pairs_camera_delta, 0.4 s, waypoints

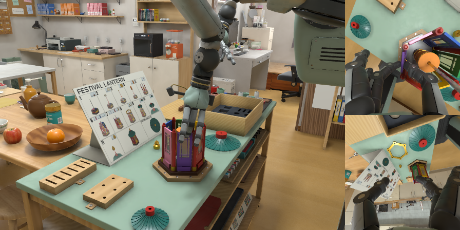R 168 -241 1240, -33 94 -7, 75 22 -63, 59, tips 0 -39 145, 23 102 130, 0 37 146, -23 102 129. L 48 53 890, -23 94 24, -2 -25 97, 3, tips 0 11 145, 23 -78 145, 0 -10 147, -23 -77 145. Base. Camera 1310, 1 -94 -33

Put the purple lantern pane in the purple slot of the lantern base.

R: position x=+0 y=+0 z=+0 thumb thumb_x=+0 thumb_y=+0 thumb_z=+0 index index_x=+0 index_y=+0 index_z=+0 middle middle_x=+0 middle_y=+0 middle_z=+0 ring ring_x=+0 ring_y=+0 ring_z=+1 | L: position x=+0 y=+0 z=+0 grip=+17 thumb thumb_x=+0 thumb_y=+9 thumb_z=+0 index index_x=+0 index_y=-15 index_z=-9 middle middle_x=+0 middle_y=-8 middle_z=-1 ring ring_x=+0 ring_y=-14 ring_z=-8 | base forward=+0 left=+0 turn_left=+0.0
